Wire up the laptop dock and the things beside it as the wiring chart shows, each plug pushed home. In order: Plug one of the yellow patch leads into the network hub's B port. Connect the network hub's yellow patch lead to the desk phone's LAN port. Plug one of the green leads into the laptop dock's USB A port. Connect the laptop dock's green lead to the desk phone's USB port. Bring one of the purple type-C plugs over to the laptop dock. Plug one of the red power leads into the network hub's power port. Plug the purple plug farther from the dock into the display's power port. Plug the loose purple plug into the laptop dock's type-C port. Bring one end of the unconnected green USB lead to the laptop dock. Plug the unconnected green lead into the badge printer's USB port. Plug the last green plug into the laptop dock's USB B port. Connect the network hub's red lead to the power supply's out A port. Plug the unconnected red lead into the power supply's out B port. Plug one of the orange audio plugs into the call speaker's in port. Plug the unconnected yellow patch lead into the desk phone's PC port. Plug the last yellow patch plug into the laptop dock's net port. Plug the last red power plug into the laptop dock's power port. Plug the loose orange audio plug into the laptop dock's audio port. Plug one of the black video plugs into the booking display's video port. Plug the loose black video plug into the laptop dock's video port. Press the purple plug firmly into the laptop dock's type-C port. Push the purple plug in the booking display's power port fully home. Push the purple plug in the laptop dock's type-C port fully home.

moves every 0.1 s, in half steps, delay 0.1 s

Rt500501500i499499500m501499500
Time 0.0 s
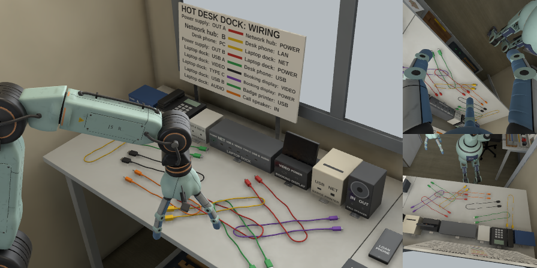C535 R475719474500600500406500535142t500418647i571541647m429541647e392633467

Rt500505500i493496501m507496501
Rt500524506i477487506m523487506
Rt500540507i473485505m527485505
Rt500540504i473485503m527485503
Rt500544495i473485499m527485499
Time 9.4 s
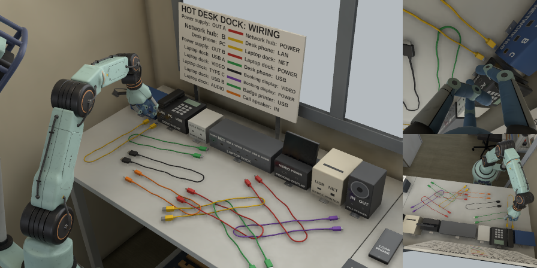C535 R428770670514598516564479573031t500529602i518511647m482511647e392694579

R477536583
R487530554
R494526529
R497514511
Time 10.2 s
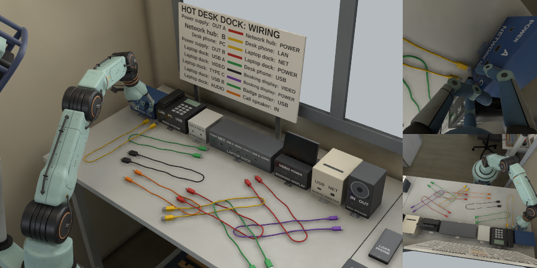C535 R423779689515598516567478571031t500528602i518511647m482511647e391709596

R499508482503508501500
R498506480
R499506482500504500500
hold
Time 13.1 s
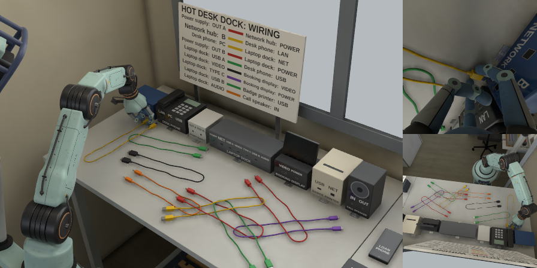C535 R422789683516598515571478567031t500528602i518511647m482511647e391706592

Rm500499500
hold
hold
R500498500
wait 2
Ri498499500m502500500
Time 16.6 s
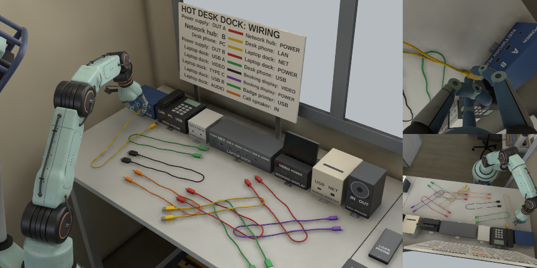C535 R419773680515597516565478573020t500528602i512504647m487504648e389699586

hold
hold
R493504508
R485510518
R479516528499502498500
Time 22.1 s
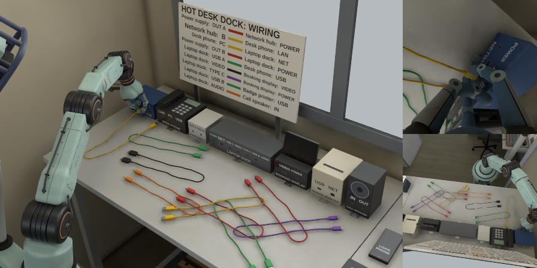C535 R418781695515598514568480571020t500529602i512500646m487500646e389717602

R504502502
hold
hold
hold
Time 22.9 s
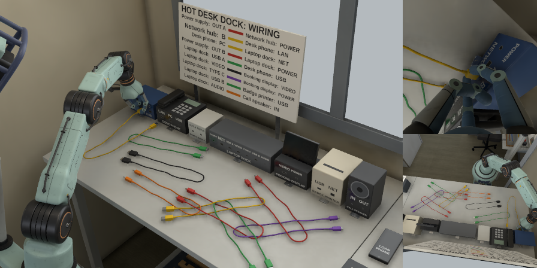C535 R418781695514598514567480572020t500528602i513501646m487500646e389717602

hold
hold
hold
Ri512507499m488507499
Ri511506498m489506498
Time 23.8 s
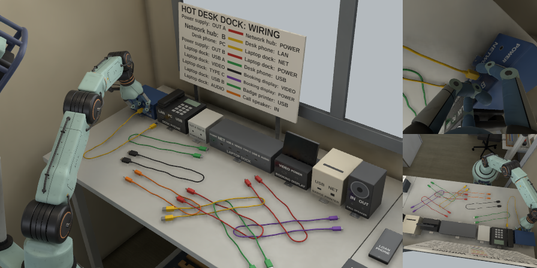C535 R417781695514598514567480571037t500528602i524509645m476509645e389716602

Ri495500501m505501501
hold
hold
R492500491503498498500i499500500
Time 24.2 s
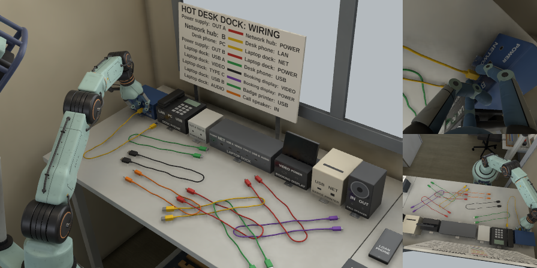C535 R417781695514598514567480571032t500529602i519510647m481510647e389716602

R483502482507496496500
R482500481509496495500
R486500485508496493500
R491500492
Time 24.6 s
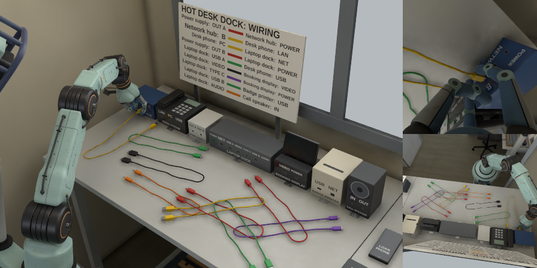C535 R415782692517597520564474572031t500529602i519510647m481510647e388709596

R495500496
hold
hold
Ri492496500m509496500
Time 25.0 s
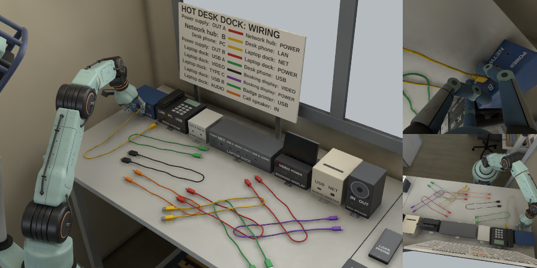C535 R414782691518596521564472572031t500529602i518510647m481510647e387706594

Ri488494500m510495500
hold
hold
hold
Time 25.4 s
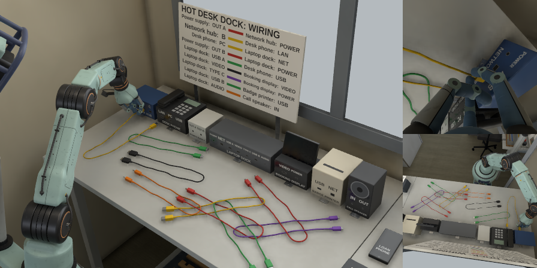C535 R414782691518596521564472572017t500528602i509505647m490506647e387706594

hold
hold
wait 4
R502498503
R505498504
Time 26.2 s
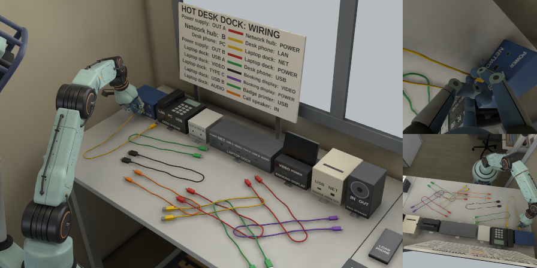C535 R414782691518596521564472572017t500529602i508505647m490506647e387706594

R507500505
R507500505
R508500507m503502499
R509502508i498502500m504504500
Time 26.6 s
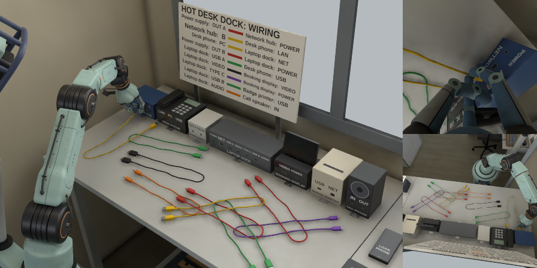C535 R415782692518596520564473572015t500528602i508503647m490503647e388707595

R509502508i497505500m504508500
R511502510i496509501m505512501
R512502512i495513501m505517501
R513502514i495516501m505521501
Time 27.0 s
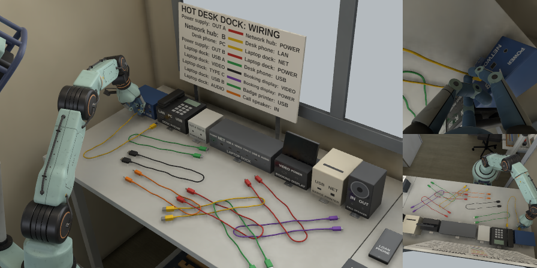C535 R416782693518596520564473572014t500528602i508500646m491501646e388709596

R513502514i494517499m505521500
R515500514
R515500514i499503500m501504501
Ri498505501m501506502
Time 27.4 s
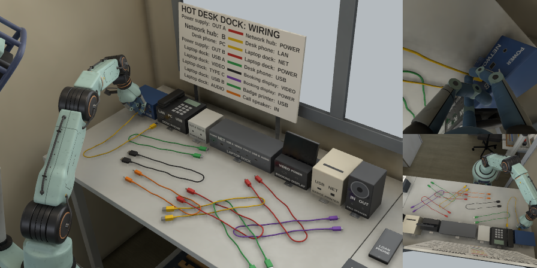C535 R416782693518596519564474572014t500529602i508502646m491502646e388710597

Ri497509502m501511503
Ri495516503m501519504
R507502508i495521504m500524505
R503502501i497522504m497526505
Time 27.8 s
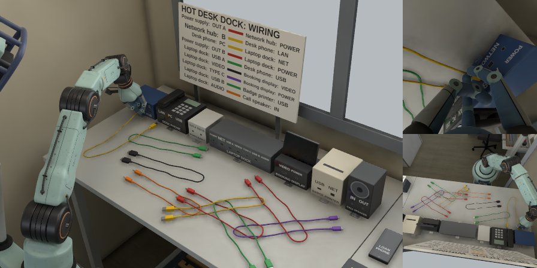C535 R417782694518596520564473572014t500528602i508498646m491498645e389711598

R497502495
R495502491
R498502492
R501500497
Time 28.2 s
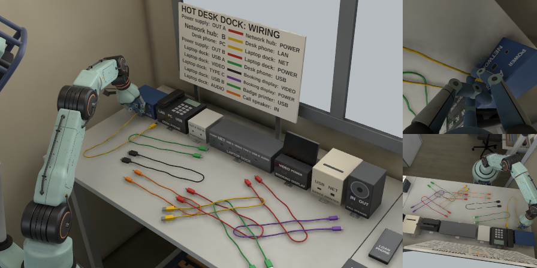C535 R415782692518596520564473572019t500529602i507508649m490509649e388708595

Ri501489495m502489495
Ri505484495m504482492
Ri505482494m504478490
Ri499497498m501496498
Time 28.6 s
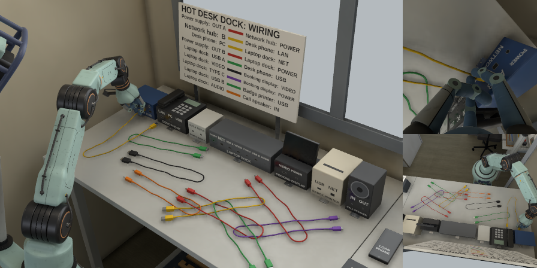C535 R415782692518596520564473572016t500529602i509503647m491503645e388707595

Ri496506501m500507503
Ri505513502m496512505
Ri509511502m489513504
hold
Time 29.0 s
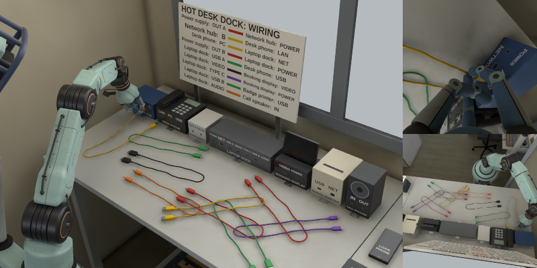C535 R415782691518596521564472572015t500528602i510502646m492501644e388707595

hold
Ri502502500
hold
hold
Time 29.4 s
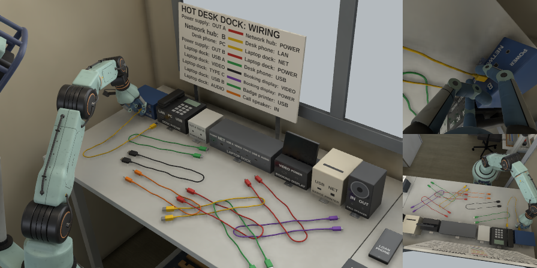C535 R415782691518596521564472572031t500529602i518510647m482510647e388707595

hold
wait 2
R497486495
R492470486
R493458467
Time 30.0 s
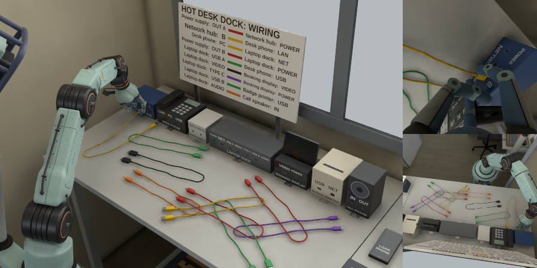C535 R414780691518596521564472572031t500528602i518510647m482510647e388706594

R503458450499500503500
R543478450496502505500
R580506463494506506500
R581530476
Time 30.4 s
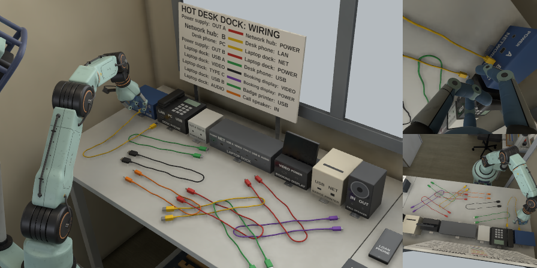C535 R420774681517597519565475572031t500529602i518510647m482510647e389699586

R561542481497502502500
R534536487497502502500
R516528495
R504516500
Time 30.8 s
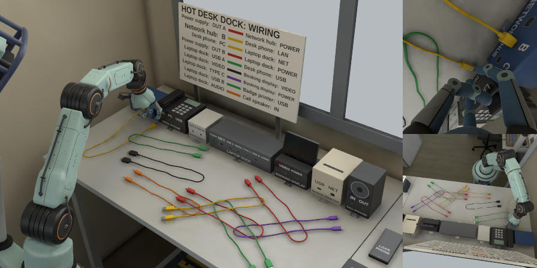C535 R431781677515598517567478571031t500528602i518510647m482510647e394701587

R500504500
hold
hold
hold
hold
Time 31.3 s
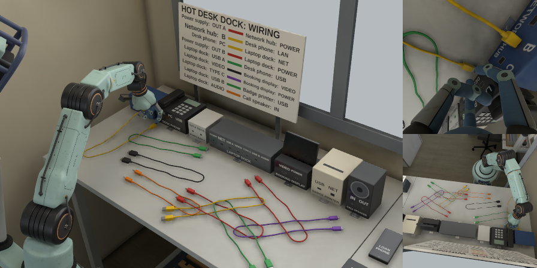C535 R431783677515598517567478571031t500529602i518510647m482510647e395702587

hold
R498504497
R495506496
R495506496
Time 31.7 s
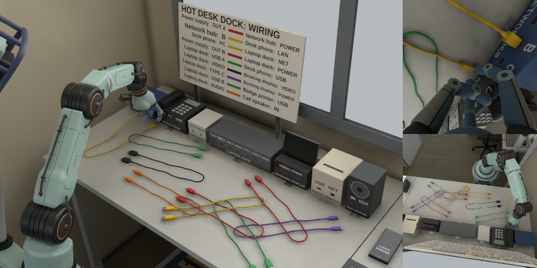C535 R431783677515597517567478571031t500528602i518510647m482510647e394701587

R495508496
R496508493499498498500
R496508493
R494506494
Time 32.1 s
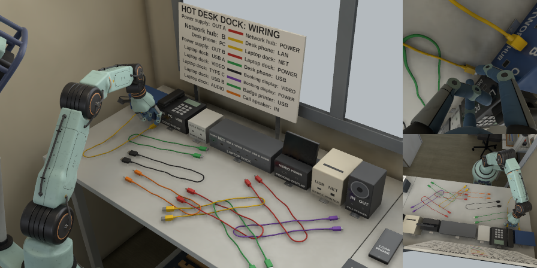C535 R430785676515597516567478571031t500528602i518510647m482510647e394701586

R495506496
R498508497
R499510498
R500510500
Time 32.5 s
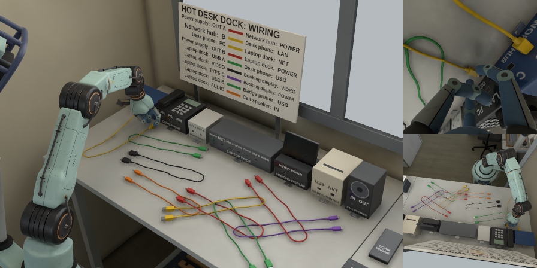C535 R429786675516597516566477571031t500529602i518510647m482510647e394700586

R500512500
R500512500
R500512500
R500510500
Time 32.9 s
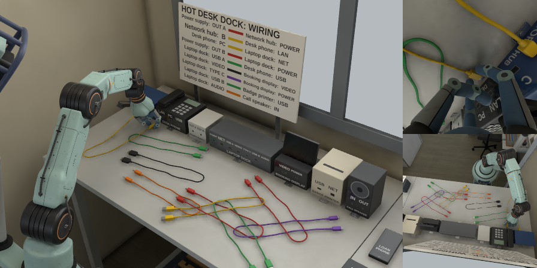C535 R429789675516597516566477571031t500528602i518510647m482510647e394701586

R500510500
R500500500
hold
hold
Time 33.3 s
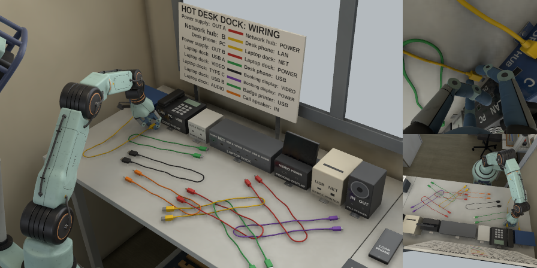C535 R429789675516597516566477571031t500529602i518511646m482511647e394701587

hold
hold
hold
R500498500
hold
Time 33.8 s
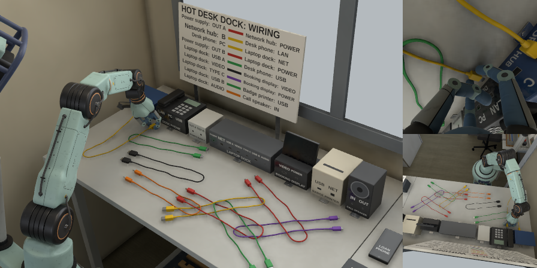C535 R429789675516597516566477571031t500528602i518511646m482511647e394701587

hold
hold
hold
Ri492495500m508495500
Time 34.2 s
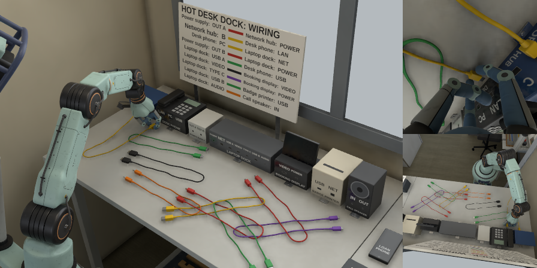C535 R429789675516597516566477571031t500528602i518511646m482511647e394701587

hold
hold
Ri493497499m506497499
Ri490496498m509496497
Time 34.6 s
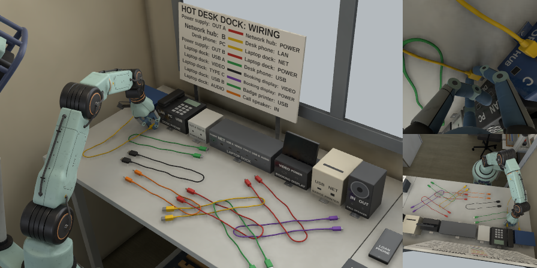C535 R429789675516597516566477571024t500529602i514507648m486507648e394701586

Ri487495496m512495495
Ri485495494m515494493
R500502500500500500500i483495491m518495491
Ri483496490m521496489
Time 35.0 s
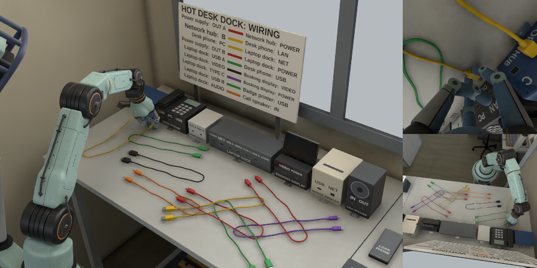C535 R429789675516597517566477571021t500528602i512505648m486505648e394701586

Ri483498490m523498488
hold
hold
R491498489
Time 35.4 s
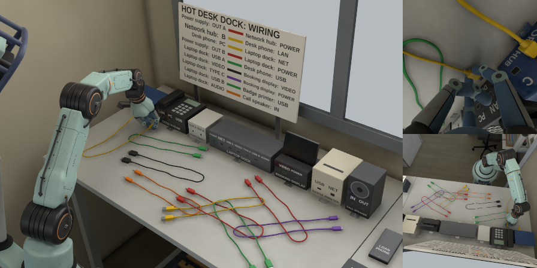C535 R429789675516597517566477571021t500528602i514505647m488505647e394701586

R480492477
R464480463
R453470451
R456450449
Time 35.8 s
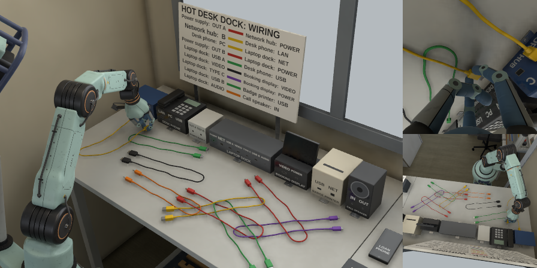C535 R423786669516597517566477571021t500529602i514505647m489505647e392696582

R469434455
R498430469498498501500
R532438479
R564464495498498501500
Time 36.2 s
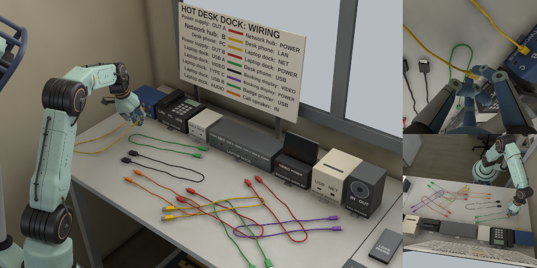C535 R420773660516597517566477572021t500528602i514505647m489505647e388687570

R581492508
R576514518500498500500
R562520524
R540518521
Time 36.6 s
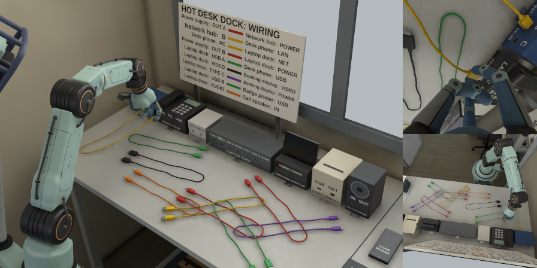C535 R436772662515597517565478573021t500529602i514505647m489505647e393690573

R521512516
R509506508
hold
hold
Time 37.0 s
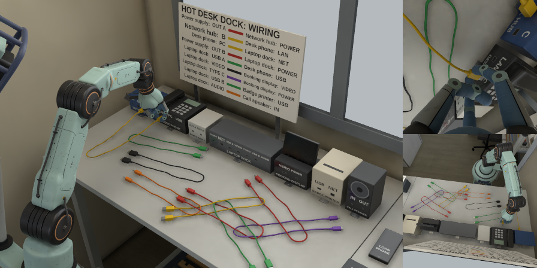C535 R440774665515597517565477573021t500529602i514505647m489505647e396694577

hold
hold
R492504507
R485510514
R480518521501498502500
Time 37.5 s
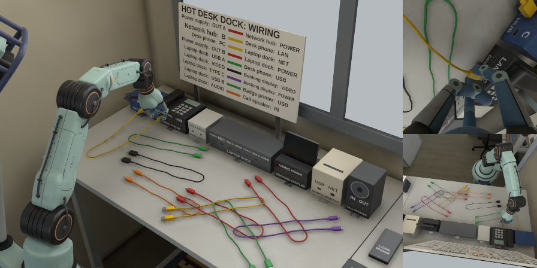C535 R439774665515597517565477573021t500528602i514505647m489505647e395694577

R477522527
R480526530501496502500
R487526529
R495520519503498501500
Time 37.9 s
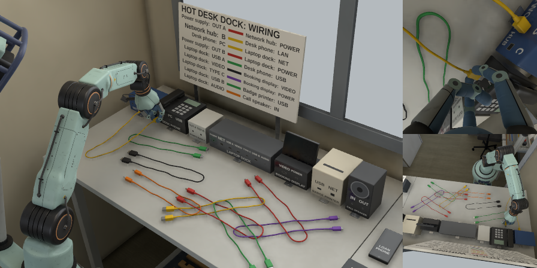C535 R435779671514597518563478574021t500529602i514505647m489505647e395697582

R500512512
R503506505
hold
R500500500
